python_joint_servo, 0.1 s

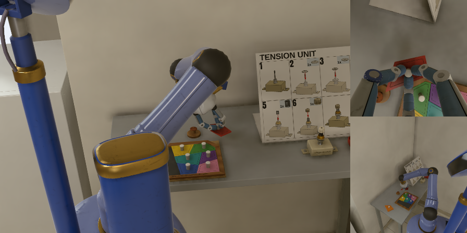R joints 88 49 68 110 97 -65 47, 398 -383 71, 1 -44 -90, -87 43 -22, 10, tips 0 -14 146, 11 7 146, -10 6 147. Torso joints 470. Camera -951 113 994, 82 -22 -52, -29 -95 -7
arm.servo_j([1.535, 0.862, 1.182, 1.926, 1.688, -1.132, 0.820])
arm.gripper.move(0.010)
arm.move_thumb(0.000, -0.014, 0.146)
arm.move_index(0.011, 0.007, 0.146)
arm.move_middle(-0.010, 0.006, 0.147)
torso.move(0.470)

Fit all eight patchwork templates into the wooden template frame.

arm.servo_j([1.608, 0.847, 1.229, 2.006, 1.662, -1.056, 0.691])
arm.gripper.move(0.000)
arm.move_thumb(0.000, -0.009, 0.144)
arm.move_index(0.005, 0.003, 0.143)
arm.move_middle(-0.003, 0.002, 0.143)
